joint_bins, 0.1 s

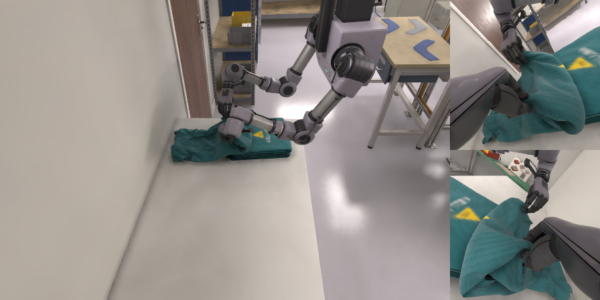R joints 21 -4 97 42 -101 -61, 516 -108 924, 4 16 -99, 22 96 17, 0, tips 17 46 120, 22 62 126, 5 59 126, -11 55 123, -29 53 109. L joints 21 -4 97 42 -101 -61, 515 105 925, 4 -16 -99, -21 96 -17, 0, tips 14 -38 126, 21 -53 126, 5 -52 127, -11 -48 121, -28 -48 109. Torso joints 504. Base. Camera 516 1218 1868, 2 -74 -67, -100 3 -6

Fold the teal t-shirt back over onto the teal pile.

123 133 136 139 133 135 0 128 128 128 128 128 128 128 128 128 128 128 128 128 128 128 124 133 137 138 131 134 0 128 128 128 128 129 128 128 128 128 128 129 128 128 128 128 128 128 128 128
